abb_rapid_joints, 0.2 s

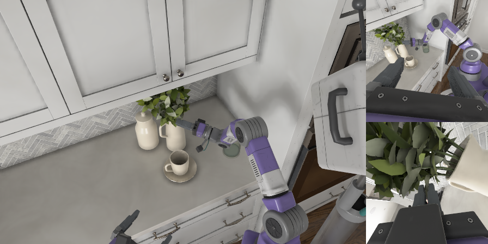R joints 37 40 -19 96 -51 -81 85, 546 -521 258, 98 3 18, 17 -46 -87, 9. L joints 9 8 11 84 47 95 71, 378 85 537, -13 -92 -36, -94 23 -25, 94. Torso joints 334. Camera 151 367 1304, 26 -63 -73, -94 -35 -4
T_ROB_R: MoveAbsJ [37.1,40.3,-18.8,95.7,-51.4,-81.2,85.1], vmax, fine, tool0;
T_ROB_R: g_MoveTo 9.0;
T_ROB_L: MoveAbsJ [9.3,7.6,10.5,84.4,47.0,95.2,71.1], vmax, fine, tool0;
T_ROB_L: g_MoveTo 94.0;
Set_torso [334.4];

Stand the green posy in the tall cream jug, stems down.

T_ROB_R: MoveAbsJ [37.9,42.3,-18.2,95.0,-50.8,-82.9,84.4], vmax, fine, tool0;
T_ROB_R: g_MoveTo 0.0;
